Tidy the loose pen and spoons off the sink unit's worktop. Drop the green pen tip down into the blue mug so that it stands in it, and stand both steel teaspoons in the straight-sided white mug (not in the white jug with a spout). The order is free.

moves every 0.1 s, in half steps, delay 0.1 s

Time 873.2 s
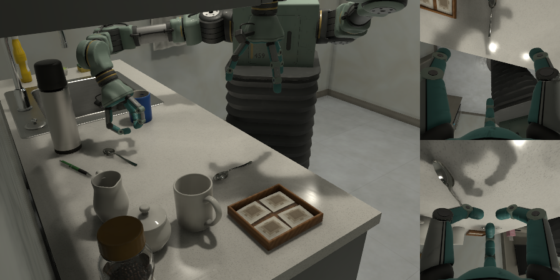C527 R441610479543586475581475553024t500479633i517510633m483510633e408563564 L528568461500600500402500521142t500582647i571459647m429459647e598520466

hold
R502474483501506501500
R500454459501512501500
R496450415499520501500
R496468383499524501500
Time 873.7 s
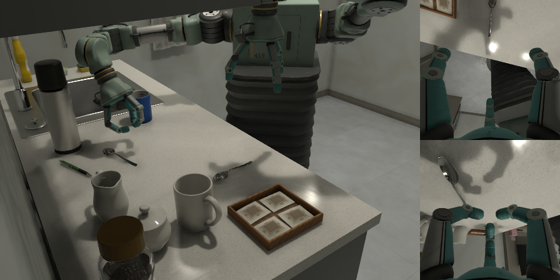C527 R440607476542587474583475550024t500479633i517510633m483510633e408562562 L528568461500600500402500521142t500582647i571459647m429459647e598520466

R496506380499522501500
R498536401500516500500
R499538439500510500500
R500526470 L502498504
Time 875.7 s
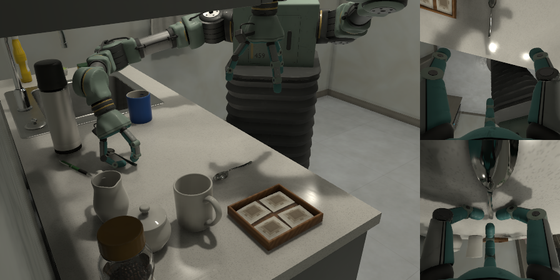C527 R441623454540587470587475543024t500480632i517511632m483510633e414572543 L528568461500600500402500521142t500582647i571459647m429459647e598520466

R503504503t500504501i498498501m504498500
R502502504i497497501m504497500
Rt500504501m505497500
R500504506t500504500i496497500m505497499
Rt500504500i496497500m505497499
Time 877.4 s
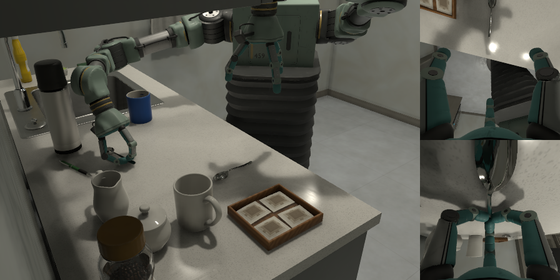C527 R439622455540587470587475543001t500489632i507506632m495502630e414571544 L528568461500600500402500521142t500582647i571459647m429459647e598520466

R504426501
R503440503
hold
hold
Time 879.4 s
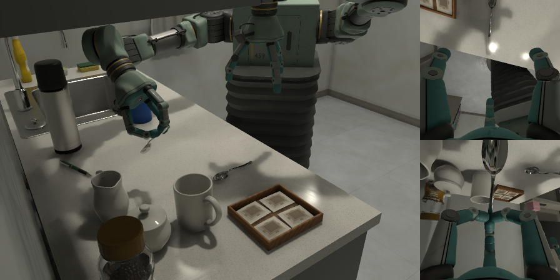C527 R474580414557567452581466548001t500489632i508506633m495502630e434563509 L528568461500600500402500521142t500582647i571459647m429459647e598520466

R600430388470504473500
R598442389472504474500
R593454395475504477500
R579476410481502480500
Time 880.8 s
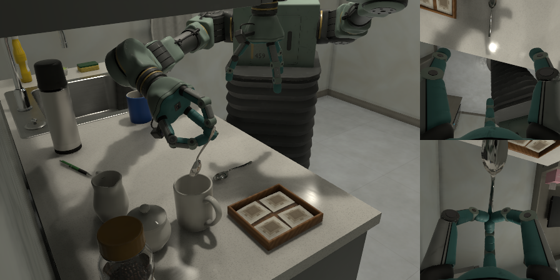C527 R497570386567542439574460554001t500489632i508506633m495502631e458563491 L528568461500600500402500521142t500582647i571459647m429459647e598520466

R503496508
hold
hold
hold
hold
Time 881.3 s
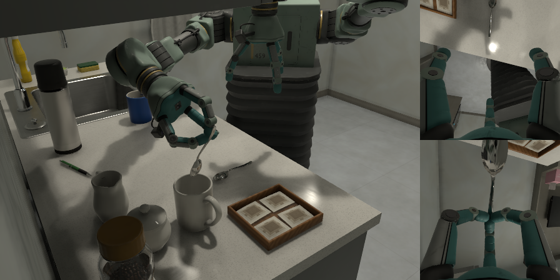C527 R497570387567542439574460554001t500489632i508506633m495502631e458563492 L528568461500600500402500521142t500582647i571459647m429459647e598520466

R502506507
R500518508500500503500
R495540512502500504500
R492558515
R489574517
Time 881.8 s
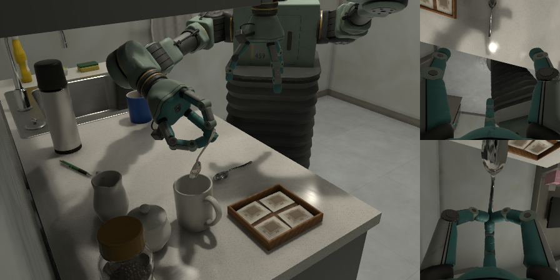C527 R496572387567542439574461554001t500489632i508506633m495502631e457565492 L528568461500600500402500521142t500582647i571459647m429459647e598520466

R489582517
R489582517
R489574517
R492560515
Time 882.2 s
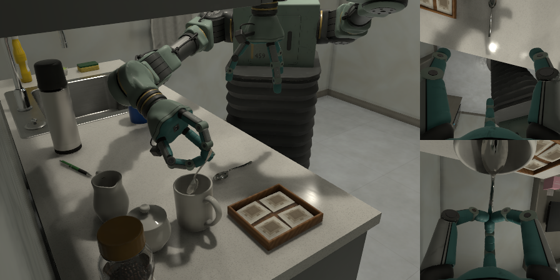C527 R494585389567543439575461554001t500489632i508506633m495502631e455572495 L528568461500600500402500521142t500582647i571459647m429459647e598520466

R495546512
R498532509
R499520507
hold
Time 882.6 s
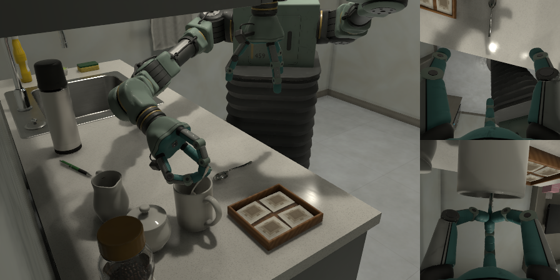C527 R493594390567543439574461554001t500489632i508506633m495502631e454578497 L528568461500600500402500521142t500582647i571459647m429459647e598520466

hold
hold
hold
Rt500502499i498498499m501500500
R503494503t500500501i499500500m501500500
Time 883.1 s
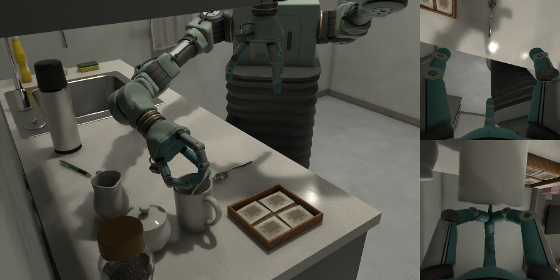C527 R493595391567543439574461554001t500489632i508506633m495502631e453578497 L528568461500600500402500521142t500582647i571459647m429459647e598520466

R503492503t500498500i501501500m499501500
R503488503t500497500i503502500m497502500
R504484504t500490501i509505500m488507501
R503478506t500492500i509504499m488508501
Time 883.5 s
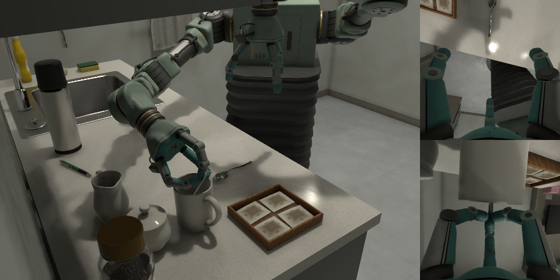C527 R493594390567543439574461554005t500487632i510507633m494503630e453578497 L528568461500600500402500521142t500582647i571459647m429459647e598520466

R503468506m490506502
R502456504i503501500
R502442504
R505432507501498501500
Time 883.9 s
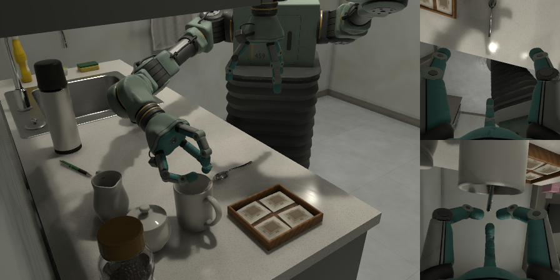C527 R493590391567543439575461554024t500480632i518510632m482510632e453576497 L528568461500600500402500521142t500582647i571459647m429459647e598520466

R511442524502490513500
R519462544503480527500
R526488567505470539500
R531508582505460548500
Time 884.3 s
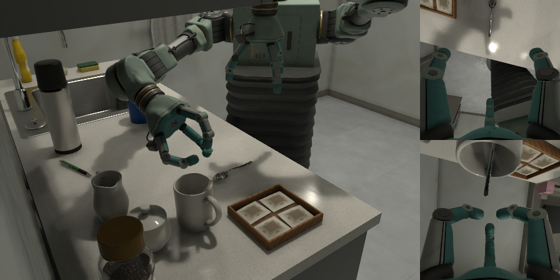C527 R494582395566550445574468559025t500480632i518510633m482510633e450569497 L528568461500600500402500521142t500582647i571459647m429459647e598520466

R534524591505452551500
R537532593507446552500
R535538592508442548500
R537540590509440546500
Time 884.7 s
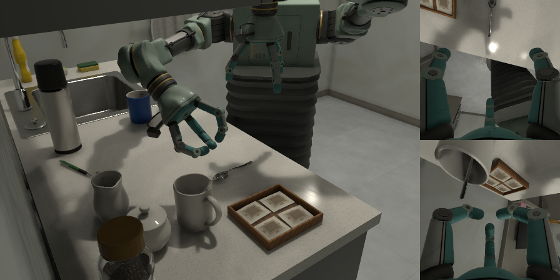C527 R499586407563567460565482574025t500480632i518510633m482510633e448565498 L528568461500600500402500521142t500582647i571459647m429459647e598520466

R535544589512436541500
R538544589512434538500
R536546588513432531500
R535548586514432526500
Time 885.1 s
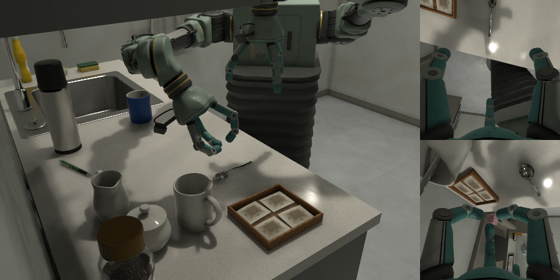C527 R504595422555582487537490592025t500480632i518510633m482510633e449559496 L528568461500600500402500521142t500582647i571459647m429459647e598520466

R535550586517430523500
R535550586518430519500
R533550582519432515500
R530548577519436509500
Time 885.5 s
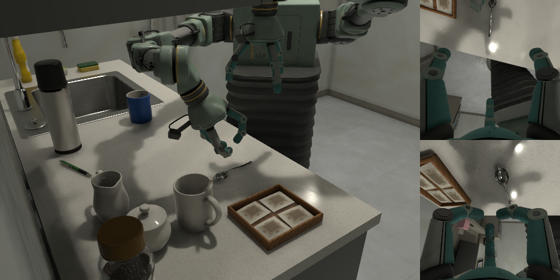C527 R509603435546588513504484599025t500480632i518510633m482510633e454556493 L528568461500600500402500521142t500582647i571459647m429459647e597520466

R526542564517444505500
R521532551514456502500
R514520535510472501500
R508510521506484500500
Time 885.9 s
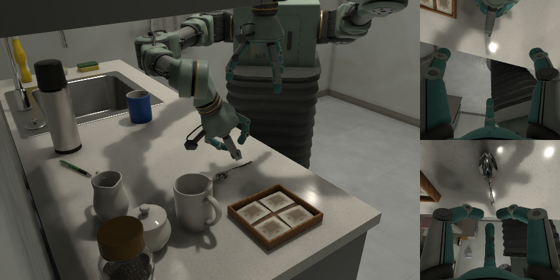C527 R512608443539587530481476595025t500480632i518510633m482510633e458557491 L528568461500600500402500521142t500582647i571459647m429459647e597520466

hold
hold
hold
hold
hold
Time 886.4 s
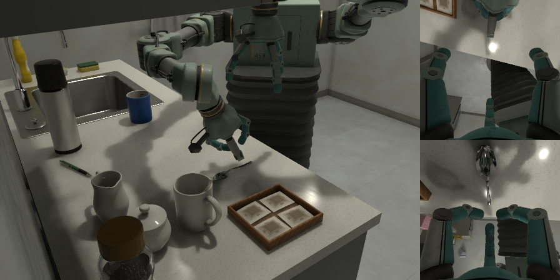C527 R512609445538587533476475594025t500480632i518510633m482510633e460557490 L528568461500600500402500521142t500582647i571459647m429459647e598520466

R503496503
hold
R501496501
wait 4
R510516509500496500500
R521536516500490500500
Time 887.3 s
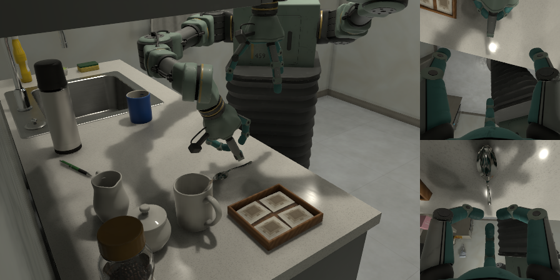C527 R512609445538587533476475594025t500480632i518510633m482510633e460557490 L528568461500600500402500521142t500582647i571459647m429459647e598520466

R525556520500488500500
R525562520500488500500
R516558515
R512550511500494500500
